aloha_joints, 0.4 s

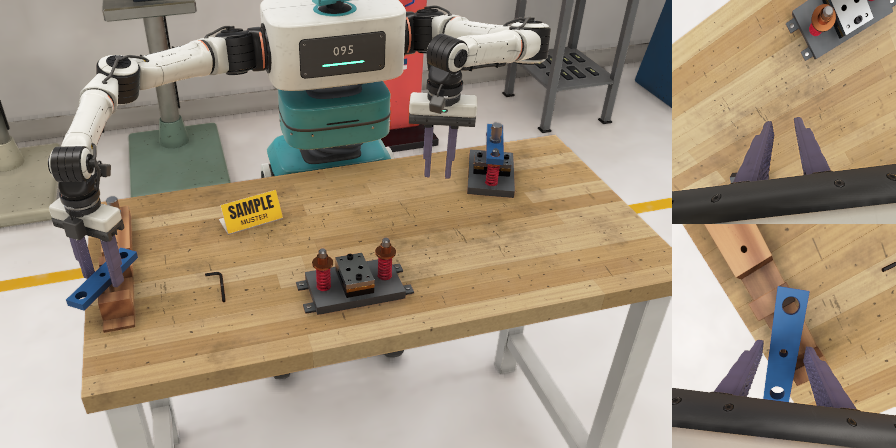R joints 105 60 -115 50 -76 86 24, 504 -582 70, -1 0 -100, 59 81 0, 60. L joints 103 28 -84 88 -79 102 -140, 481 120 187, 0 0 -100, -37 -93 0, 31. Torso joints 370. Base. Camera 1651 -368 976, -78 18 -59, 23 97 -1
[1.792, 0.486, -1.468, 1.539, -1.379, 1.783, -2.437, 0.24, 1.828, 1.049, -2.012, 0.876, -1.333, 1.494, 0.421, 0.47, 0.370, 0.000, 0.000, 0.000]

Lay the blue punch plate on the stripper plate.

[1.792, 0.486, -1.468, 1.539, -1.379, 1.784, -2.437, 0.24, 1.826, 1.056, -2.013, 0.891, -1.338, 1.483, 0.429, 0.47, 0.370, 0.000, 0.000, 0.000]
